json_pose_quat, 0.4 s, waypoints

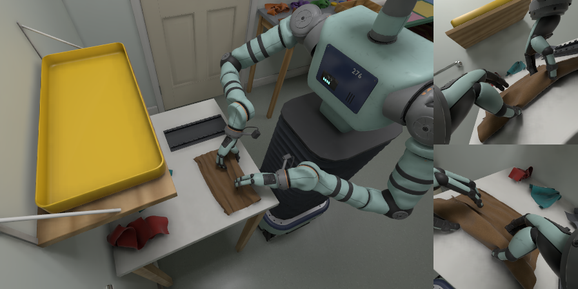R 434 -21 20, -22 31 -93, 98 8 -20, 35, tips 13 15 105, 18 62 105, 4 65 105. L 428 70 28, 44 -39 -81, -86 9 -51, 50, tips 13 -10 105, 18 -72 106, 4 -74 105. Base. Camera 673 336 709, -26 -53 -80, -91 40 3
{"right": {"position": [0.434, -0.021, 0.020], "rotation": [0.190, -0.676, -0.711, -0.037], "gripper": 0.035, "thumb": [0.013, 0.015, 0.105], "index": [0.018, 0.062, 0.105], "middle": [0.004, 0.065, 0.105]}, "left": {"position": [0.428, 0.070, 0.028], "rotation": [0.048, -0.601, 0.737, -0.307], "gripper": 0.050, "thumb": [0.013, -0.010, 0.105], "index": [0.018, -0.072, 0.106], "middle": [0.004, -0.074, 0.105]}, "base": [0.000, 0.000, 0.000]}

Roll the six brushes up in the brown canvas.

{"right": {"position": [0.434, -0.021, 0.019], "rotation": [0.190, -0.676, -0.711, -0.036], "gripper": 0.032, "thumb": [0.013, 0.018, 0.104], "index": [0.018, 0.060, 0.105], "middle": [0.004, 0.063, 0.105]}, "left": {"position": [0.432, 0.071, 0.027], "rotation": [0.057, -0.592, 0.738, -0.318], "gripper": 0.038, "thumb": [0.013, -0.015, 0.105], "index": [0.018, -0.068, 0.105], "middle": [0.004, -0.069, 0.105]}}
